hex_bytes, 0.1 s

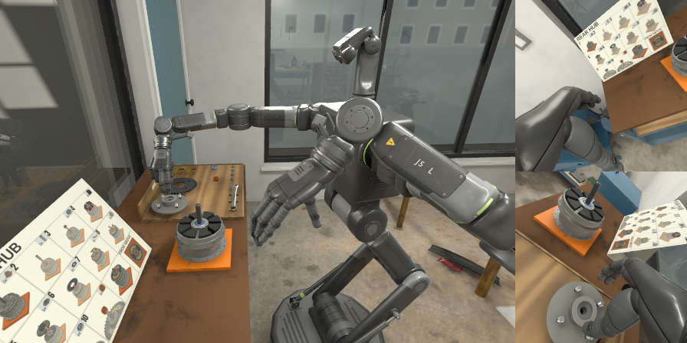R -337 501 938, 0 100 0, 9 0 -100, 72, tips 15 3 125, 24 90 125, 7 91 125, -10 40 66, -21 40 59. L 54 316 426, 0 100 0, 97 0 23, 96, tips 15 12 123, 21 -106 124, 4 -106 125, -13 -107 122, -28 -104 102. Base. Camera 617, 0 43 90, 100 0 0

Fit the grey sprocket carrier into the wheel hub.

7F37F38578008028183F68008008008008008008008008008008008008008008007FE7FB802800800800000800800800800800800800800800800800800800800800800800800
